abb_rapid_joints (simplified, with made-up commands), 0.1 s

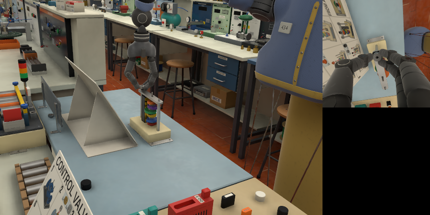R joints 117 48 -121 118 -73 11 -6, 669 -292 185, 0 0 -100, -96 30 1, 13, tips 0 -19 176, 15 17 177, -15 16 177. Torso joints 697. Base. Camera 1208 801 567, -47 -80 -37, -87 49 3
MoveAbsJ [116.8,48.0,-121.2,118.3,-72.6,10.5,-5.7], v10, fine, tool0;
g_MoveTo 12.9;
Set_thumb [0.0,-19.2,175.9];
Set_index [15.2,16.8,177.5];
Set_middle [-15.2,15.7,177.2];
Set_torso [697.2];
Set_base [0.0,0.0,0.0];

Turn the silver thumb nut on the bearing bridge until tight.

MoveAbsJ [115.8,48.2,-119.7,118.3,-73.9,10.2,17.8], v60, fine, tool0;
g_MoveTo 0.0;
Set_thumb [0.0,-8.7,172.0];
Set_index [15.2,8.6,174.5];
Set_middle [-15.2,8.3,175.0];
Set_base [0.0,0.1,0.0];
